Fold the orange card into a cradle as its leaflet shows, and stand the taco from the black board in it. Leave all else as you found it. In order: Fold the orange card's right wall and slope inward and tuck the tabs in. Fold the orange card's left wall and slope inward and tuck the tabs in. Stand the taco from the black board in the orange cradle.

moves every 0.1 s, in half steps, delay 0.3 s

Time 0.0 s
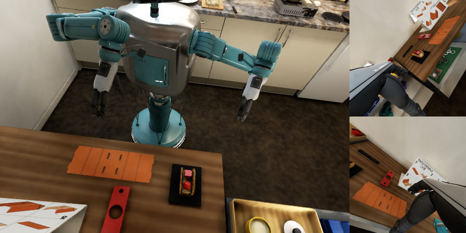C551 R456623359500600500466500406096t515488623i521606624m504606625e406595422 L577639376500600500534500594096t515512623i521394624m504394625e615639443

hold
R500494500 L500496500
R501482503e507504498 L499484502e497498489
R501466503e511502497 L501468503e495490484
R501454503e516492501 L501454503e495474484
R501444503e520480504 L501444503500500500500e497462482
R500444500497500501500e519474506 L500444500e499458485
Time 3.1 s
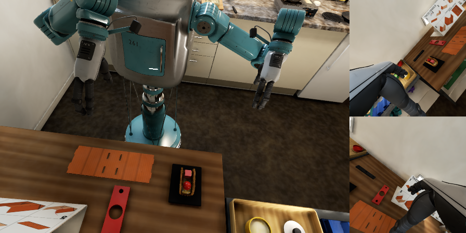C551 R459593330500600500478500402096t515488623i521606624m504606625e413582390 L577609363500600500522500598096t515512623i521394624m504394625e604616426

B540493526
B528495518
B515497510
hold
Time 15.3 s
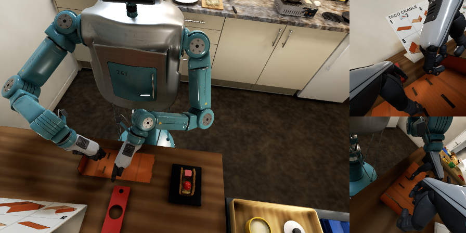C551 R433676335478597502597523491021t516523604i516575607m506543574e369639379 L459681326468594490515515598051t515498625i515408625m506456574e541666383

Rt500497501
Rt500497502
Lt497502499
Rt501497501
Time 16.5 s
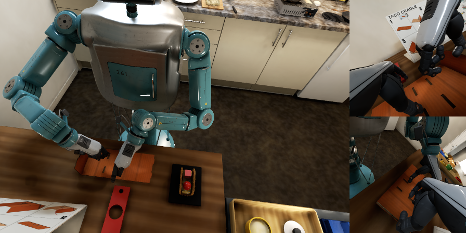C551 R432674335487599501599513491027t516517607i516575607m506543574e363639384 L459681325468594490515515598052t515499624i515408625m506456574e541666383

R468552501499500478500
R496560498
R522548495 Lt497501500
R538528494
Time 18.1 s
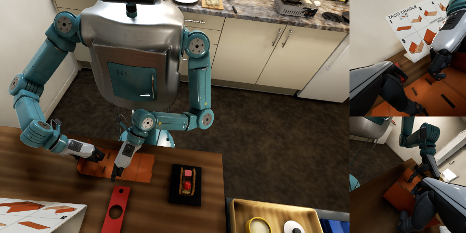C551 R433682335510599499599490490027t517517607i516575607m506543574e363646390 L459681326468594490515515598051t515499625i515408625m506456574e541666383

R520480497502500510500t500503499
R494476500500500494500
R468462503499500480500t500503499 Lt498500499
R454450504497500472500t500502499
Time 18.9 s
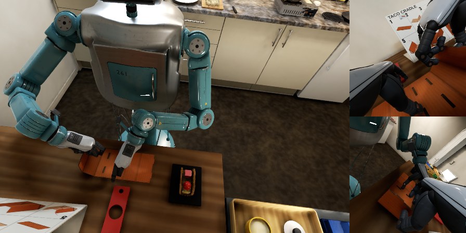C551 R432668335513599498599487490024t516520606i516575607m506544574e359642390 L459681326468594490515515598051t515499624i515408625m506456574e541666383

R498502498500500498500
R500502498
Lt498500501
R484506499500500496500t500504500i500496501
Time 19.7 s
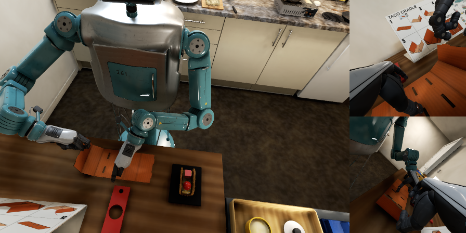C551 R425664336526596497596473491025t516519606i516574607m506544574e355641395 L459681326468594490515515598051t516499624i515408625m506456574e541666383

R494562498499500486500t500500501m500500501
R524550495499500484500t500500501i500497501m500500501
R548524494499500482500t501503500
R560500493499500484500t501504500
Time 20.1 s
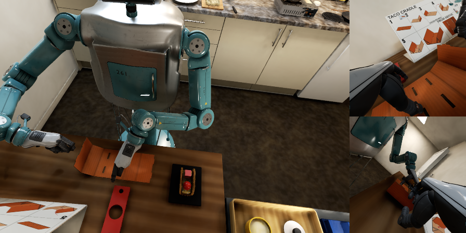C551 R413673336543590496590457491014t517526606i518566607m506543574e353646405 L459681326468594490515515598051t515499625i515408625m506456574e541666383

R562492493498500490500t501506497i501493497m500500499
R558494493500500500500t500500499i500499500m499500500 Lt499500500
R550498492501500514500t500502499i500498499m500500499
R544500492503500526500t500499501i499504502m500500501
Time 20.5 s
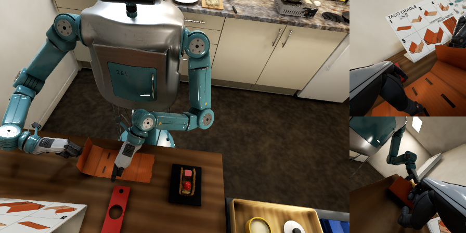C551 R423677335553584495584446492010t517529607i518564607m506543574e359651404 L459681326468594490515515598051t515499625i515408625m506456574e541666383

R540504494505500532500t500500501i499503501
R536508496504500534500i499503502e504478458
R532514495502500536500i499503502
R526522497502500536500 Lt499501500
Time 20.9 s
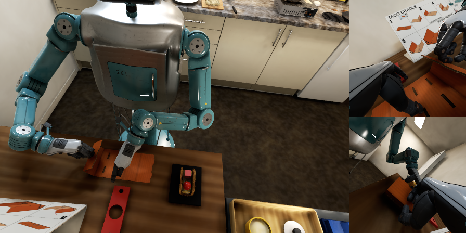C551 R432677334546589496588454491006t518531605i518561606m506543574e361651400 L459681326468594490515515598051t515499624i515408625m506456574e541666383

R524524497504500536500i499504503
R520524497504500536500
R518522497504500536500
R514520497503500532500t500501500i500500501
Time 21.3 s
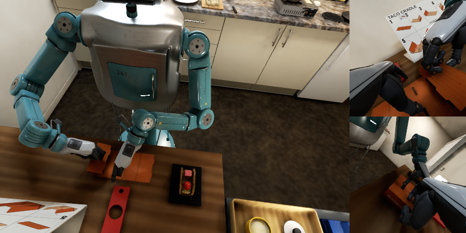C551 R438679334519598498598481491008t518530606i518563607m506543575e364646389 L459681326468594490515515598051t516499624i515408625m506456574e541666383

R510520496503500522500
R506520496501500512500i500499500
R500520498i500498499
R498518500t500503499
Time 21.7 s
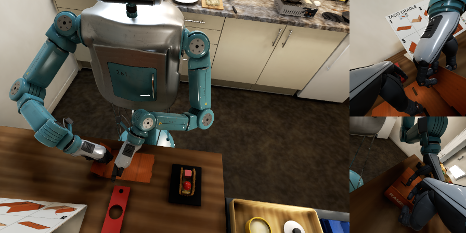C551 R441683334495600500599505490010t518529607i517566609m506544574e370644382 L459681326468594490515515598051t516499624i515408625m506456574e541666383

R498516500502500500500t500504499
Rt500503499
Rt500505498i501495498m500500501
Rt500509496i501492496m500500498
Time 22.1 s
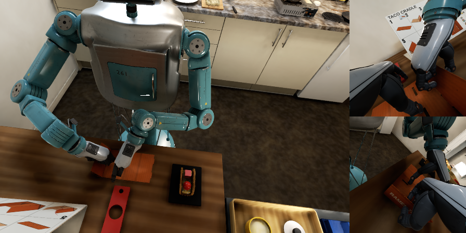C551 R441684333491600500599509490012t518528607i517564608m506544573e371644381 L459681326468594490515515598051t516499624i515408625m506456574e541666383

R496512500t501510496i502491496 Lt499498501i500501500
R494496500t500504499i500497499m500499500 L500524500t500495497i500507493
R492476500t500499501i500501501m500499501 L500518500t500490490i500511485
R494448500t500498501i500503501 L500502500t500486483i501511483e504498502
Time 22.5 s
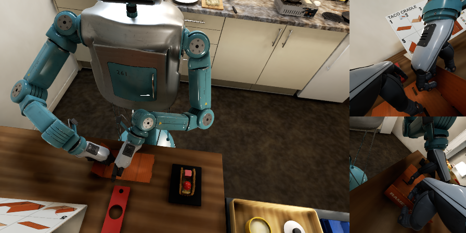C551 R441685333491600500599509490011t518528606i518563608m506544572e371644381 L459681326468594490515515598051t516499624i515408625m506456574e541666383

R498424500500502498500t500496501i500504501m500500501 L500478498t499488486i501508489e502492492
R500432498500518494500t499493501i499508500m500500501 L506460500494512500500t499496492i501503496
R498454498503538486500t498489501i498512499m500500501 L512464501494528496500t500497497i501502499
R500466492503554480500t497486507i498516506m500500501 L524470501492540494500t500497500i501504499m500500499
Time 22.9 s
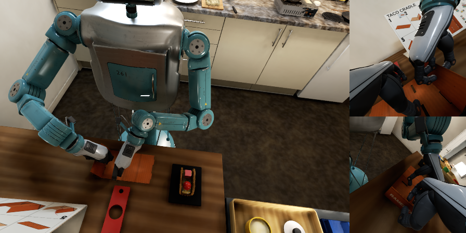C551 R440677333491600501599509490012t518527607i518565608m506544572e369641379 L459681326468594490515516598032t516487612i516421610m506456574e541666382

R505468486503560478500t498485513i498517515m500500501 L536474504492546492500t500500499i500501500m500501500
R511474478503564476500t499485515i499513516 L546480504492548492500t500499499m500501500
R515486475503566476500t502490509 L548488504492548492500
R515504475503566476500t502497503i501503503 L550494504494550492500
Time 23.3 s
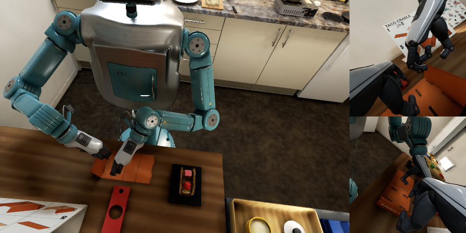C551 R441667332502600503593499462033t515514612i516580612m506544573e365641383 L463674326470595492536519591026t516482607i517426607m506456574e552660377

R515520479503566476500t500499501 L550498506494550492500m500499500
R513532487503564476500t500499500i500502500 L550500506494548492500
R510536492503566476500t499499500 L550504506494548492500
R508540496503566476500 L548512506494548492500
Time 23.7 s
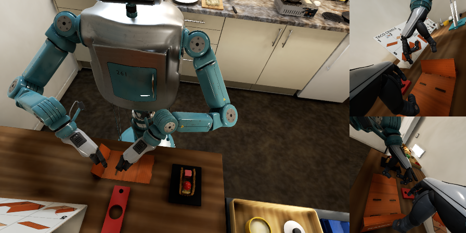C551 R444665328518598501569488428050t516502624i515591625m506544574e366645387 L472672327473596496563520575026t516482606i516425608m506457574e564652375

R508542500503564478500 L546518506492550492500
R506534500503554482500 L540528506492550492500
R502526500501540486500 L532536503494550492500
R500530500500524494500 L520538503494550492500
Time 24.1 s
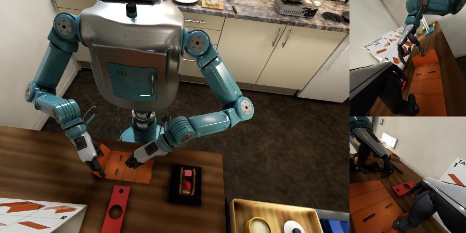C551 R447673325534593490520482404052t515502624i515593625m506544574e374660399 L483673329479598500588518544026t516482606i516425608m506456574e576640375

R500540500 L508536502492548492500
R502540500500502500500 L502526502492540492500
R500532500 L500518502496530494500
R500528502 L500510500498518496500
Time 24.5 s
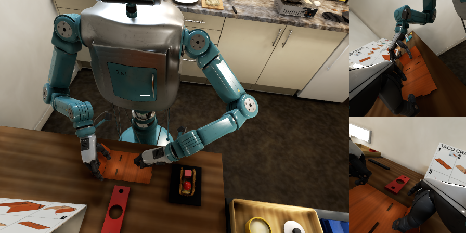C551 R448679325538591482494483402052t515502624i515593625m506544574e380666405 L490680330485599502599514509026t516482606i516425608m506456574e575639373

hold
Rt497500500
hold
Rt496499501
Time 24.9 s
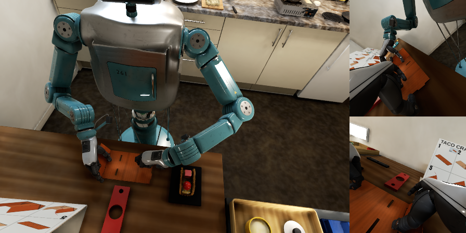C551 R447681325539590482494483402052t517502624i515593625m506544574e380666406 L490683330489599501599511490026t516482606i516425608m506456574e572640370

hold
hold
Rt495498500 L502502496
hold
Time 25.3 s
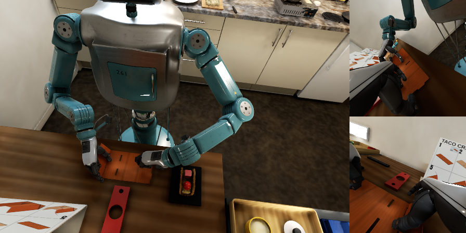C551 R447681325539590483494484401051t517502625i515593625m506544574e380666406 L490683330489599501599511490026t516482606i516425608m506456574e572640370

Rt494498499
hold
R504526502
Rt494498499
L498506498
R502528502t494497499 L492518496
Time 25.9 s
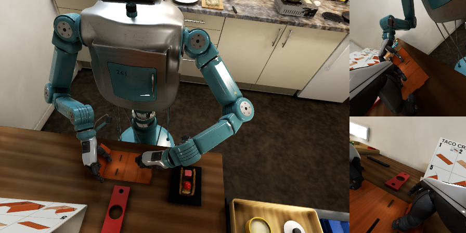C551 R448681325539590483494484401051t516502624i515593625m506544574e380666405 L490683330489599501599511490026t516482606i516425608m506456574e572640370

R502530500 L486526495
Rt494497500 L484522497
Rt493497500 L484514497
L482506499
R502530502 L482504499t501500500
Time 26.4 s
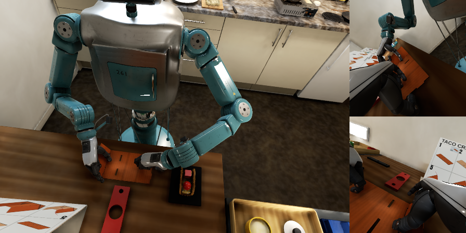C551 R448681325539590483494484401052t516501624i515593625m506544574e380666405 L488687329489599501599511490026t516482606i516425608m506456574e570642370

L488504499
L494502500500500496500t501499500
Rt493497500 L492498502499500486500
L492490500497500474500t501498500
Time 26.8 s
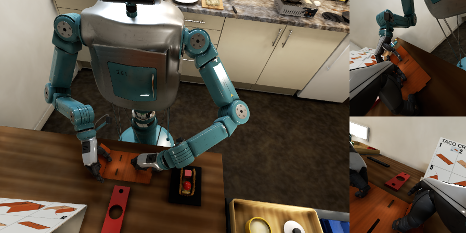C551 R448681325539590483494484401052t516501624i515593625m506544574e380666405 L485687329490599501599510490027t517483606i516425608m506456574e568642369

L488484499498500466500t500498499
Rt493497499 L486482501498500464500t499497499
L482478501497500472500
L478476501499500480500t499496498
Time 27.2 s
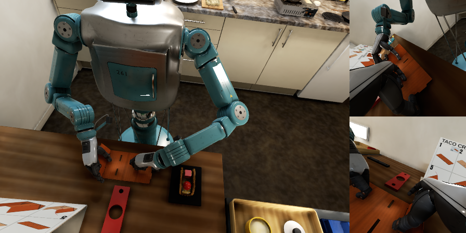C551 R448681325539590483494485401052t516502625i515593625m506544574e380666405 L485686329503600499600497491027t517483607i516425608m506456574e564640364

L472474503
Rt493497499 L464474502t499494497
L458478504
L456484504t499494496
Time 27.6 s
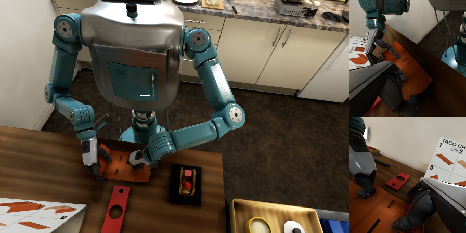C551 R448681325539591483494485401052t515501625i515593625m506544574e380666405 L484682329522598498597478491029t517484608i516425608m506456574e558636358

L456494506t499494497
L456504504
Rt493496499 L458510504
L468512503
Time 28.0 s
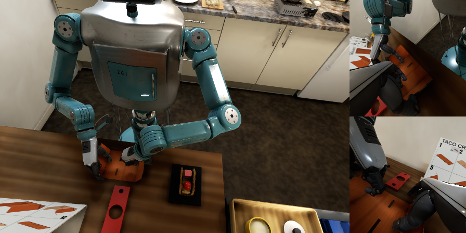C551 R448681325539590483494484401051t515502625i515593625m506544574e380666405 L477676330522598497597478491025t517481606i516425608m506456574e552635355

L484508499t500501501
Lt500502501
Rt492496498 L500504498t500503501
Lt499503502
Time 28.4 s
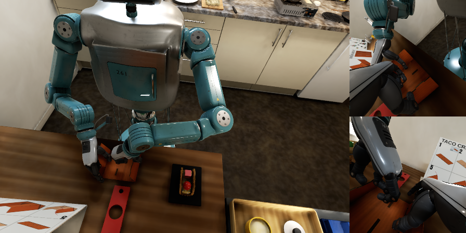C551 R448681325539590483493485401052t516502624i515593625m506544574e380666405 L469677331522597498597478491021t516477604i516425608m506456574e546636353

Lt500503502
L508500496500500504500
Rt492496500 L524486495501500516500t500503501
L542482494503500526500
